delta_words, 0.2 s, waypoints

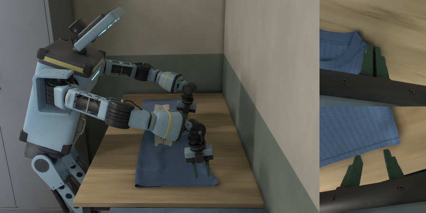R 155 770 1271, 15 99 0, 99 -15 -6, 40. L 120 804 1925, -17 99 0, 98 17 -5, 2. Base. Camera 831, -1 34 94, 100 3 0

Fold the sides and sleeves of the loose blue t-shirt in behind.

R left 21 down 3 away 3 tipleft 5 L right 0 close 1 B500500500
